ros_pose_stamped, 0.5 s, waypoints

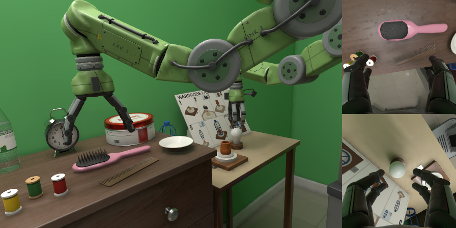R 541 -212 135, -1 0 -100, -87 50 1, 61, tips 18 -39 146, 18 38 147, -18 39 146, -18 -39 147. L 308 433 267, 0 0 -100, 0 -100 0, 126, tips 18 74 147, 18 -74 147, -18 -74 147, -18 74 147. Base. Camera -263 511 419, 88 -43 -22, -45 -89 -7
right_pose: {position: {x: 0.5406, y: -0.2125, z: 0.1350}, orientation: {x: 0.499, y: -0.867, z: -0.003, w: 0.001}}
right_gripper: {position: 0.0613}
right_thumb: {thumb_x: 0.0183, thumb_y: -0.0389, thumb_z: 0.1463}
right_index: {index_x: 0.0184, index_y: 0.0384, index_z: 0.1466}
right_middle: {middle_x: -0.0184, middle_y: 0.0387, middle_z: 0.1462}
right_ring: {ring_x: -0.0184, ring_y: -0.0387, ring_z: 0.1468}
left_pose: {position: {x: 0.3085, y: 0.4328, z: 0.2671}, orientation: {x: 1.000, y: 0.000, z: -0.001, w: 0.001}}
left_gripper: {position: 0.1261}
left_thumb: {thumb_x: 0.0184, thumb_y: 0.0740, thumb_z: 0.1466}
left_index: {index_x: 0.0184, index_y: -0.0741, index_z: 0.1465}
left_middle: {middle_x: -0.0184, middle_y: -0.0741, middle_z: 0.1465}
left_ring: {ring_x: -0.0184, ring_y: 0.0741, ring_z: 0.1465}
base: {forward: 0.0000, left: 0.0000, turn_left: 0.000}

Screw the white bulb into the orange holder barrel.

right_pose: {position: {x: 0.5440, y: -0.2163, z: 0.1133}, orientation: {x: 0.545, y: -0.838, z: 0.001, w: 0.000}}
right_gripper: {position: 0.0617}
right_thumb: {thumb_x: 0.0183, thumb_y: -0.0390, thumb_z: 0.1463}
right_index: {index_x: 0.0184, index_y: 0.0387, index_z: 0.1467}
right_middle: {middle_x: -0.0184, middle_y: 0.0391, middle_z: 0.1462}
right_ring: {ring_x: -0.0184, ring_y: -0.0390, ring_z: 0.1468}
left_pose: {position: {x: 0.3081, y: 0.4328, z: 0.2672}, orientation: {x: 1.000, y: 0.000, z: -0.001, w: 0.000}}
base: {forward: 0.0000, left: -0.0001, turn_left: -0.001}
